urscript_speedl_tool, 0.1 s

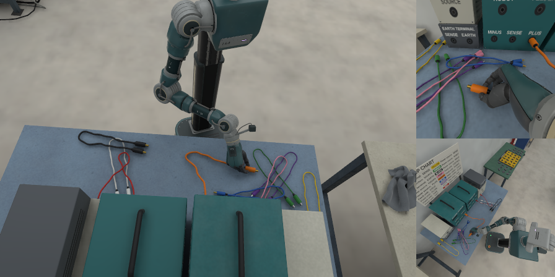R 258 1088 465, 58 80 -14, -23 0 -97, 5, tips 15 33 124, 15 62 125, 6 44 66, -9 40 58, -21 40 52. Base. Camera 1108, 7 87 49, 100 -8 0

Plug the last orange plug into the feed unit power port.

speedl(in_tool([0.079, -0.002, -0.099, 0.00, 0.00, 0.00]), a=5)
rq_move(255)
set_thumb([0.000, 0.000, 0.000])
set_index([0.000, 0.000, 0.000])
set_middle([0.000, 0.000, -0.015])
set_ring([0.000, 0.000, 0.000])
set_little([0.000, 0.000, 0.000])
set_base([0.000, 0.000, 0.00])
